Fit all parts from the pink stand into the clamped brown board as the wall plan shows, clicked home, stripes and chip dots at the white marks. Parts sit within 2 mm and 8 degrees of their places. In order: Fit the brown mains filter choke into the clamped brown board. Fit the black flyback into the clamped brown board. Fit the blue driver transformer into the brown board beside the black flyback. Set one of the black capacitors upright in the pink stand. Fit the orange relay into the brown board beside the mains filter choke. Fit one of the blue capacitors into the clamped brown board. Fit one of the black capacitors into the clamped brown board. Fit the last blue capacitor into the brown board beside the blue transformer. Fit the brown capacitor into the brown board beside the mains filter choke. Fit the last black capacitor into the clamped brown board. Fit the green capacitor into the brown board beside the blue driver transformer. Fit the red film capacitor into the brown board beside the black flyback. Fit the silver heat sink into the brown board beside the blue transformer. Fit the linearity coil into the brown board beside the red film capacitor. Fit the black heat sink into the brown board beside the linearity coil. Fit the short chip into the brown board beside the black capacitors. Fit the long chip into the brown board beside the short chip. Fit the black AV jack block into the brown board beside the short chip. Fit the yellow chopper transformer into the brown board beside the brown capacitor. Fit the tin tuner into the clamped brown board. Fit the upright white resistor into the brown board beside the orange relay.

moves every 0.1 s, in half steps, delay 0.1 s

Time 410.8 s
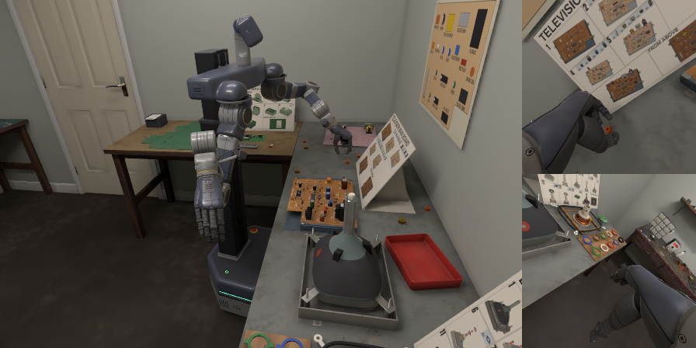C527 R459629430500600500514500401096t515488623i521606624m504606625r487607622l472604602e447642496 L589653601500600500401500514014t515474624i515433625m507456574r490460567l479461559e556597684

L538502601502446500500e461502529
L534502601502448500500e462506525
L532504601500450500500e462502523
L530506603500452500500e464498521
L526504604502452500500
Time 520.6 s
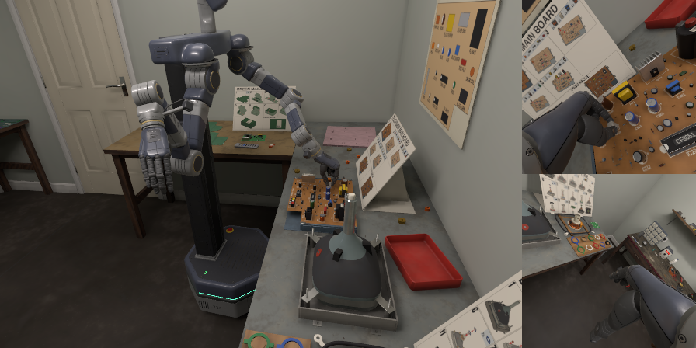C527 R427595439500600500525500403096t515488623i521606624m504606625r487607622l472604602e425610498 L560661537503600500402503519000t516462624i516444625m506455563r490457556l478459551e528592619

hold
hold
hold
hold
L498496502
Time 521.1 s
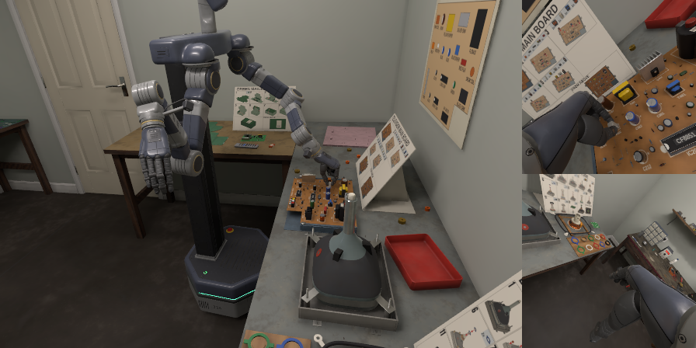C527 R427595438500600500525500403096t515488623i521606624m504606625r487607622l472604602e425610498 L560661537503600500402503519000t516462624i516443625m506455563r490457556l478459551e528592620

hold
hold
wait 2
Lt502486495i503515495
Lt500501500i500501500
L500496502t500502500i500499500
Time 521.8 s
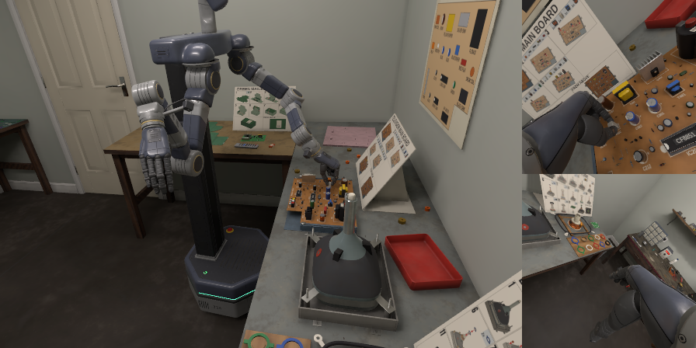C527 R428595438500600500525500403096t515488623i521606624m504606625r487607622l472604602e425610498 L560661537503600500402503519000t516462624i516443626m506455563r490457556l478459551e528592620

Lt500502500i499498499
Lt500502499i499497499
Lt500507500i499492500m500500502r500501502l500501501
Li499494500m500503504r500501504l501503503
Lm500500505l501502505
